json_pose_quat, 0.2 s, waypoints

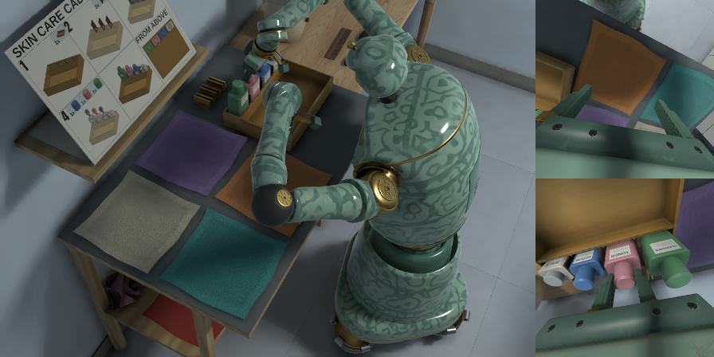R 598 -152 135, 35 -6 -93, 19 98 1, 33. L 405 162 187, 0 0 -100, 0 100 0, 110. Base. Camera 114 1193 1481, 18 -58 -79, -95 -31 1
{"right": {"position": [0.598, -0.152, 0.135], "rotation": [0.180, 0.096, 0.979, -0.013], "gripper": 0.033}, "left": {"position": [0.405, 0.162, 0.187], "rotation": [0.000, 0.001, -1.000, 0.000], "gripper": 0.110}, "base": [0.000, 0.000, 0.000]}

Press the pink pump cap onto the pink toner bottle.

{"right": {"position": [0.597, -0.153, 0.123], "rotation": [0.172, 0.097, 0.980, -0.014], "gripper": 0.023}, "left": {"position": [0.406, 0.162, 0.187]}}
